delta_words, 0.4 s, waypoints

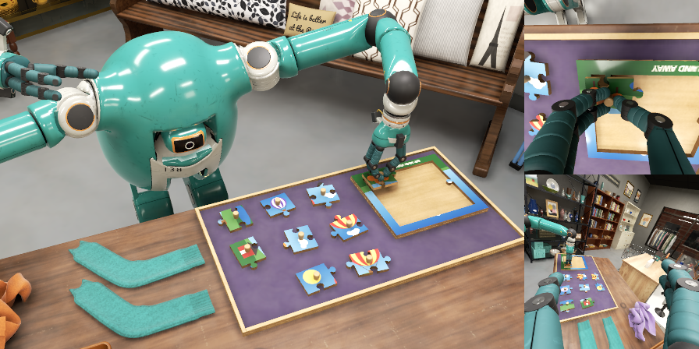R -323 434 753, 98 12 -13, -8 -36 -93, 126, tips 0 -75 146, 12 74 147, -12 74 147. L 280 815 954, -5 100 -2, 95 6 30, 2, tips 0 10 146, 12 -10 147, -12 -9 147. Base. Camera 873, -1 65 76, 100 2 0

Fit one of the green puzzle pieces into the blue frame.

R right 0 tipaway 0 L right 4 down 7 away 2 close 2t500495498i500504498m500502499 B500500500
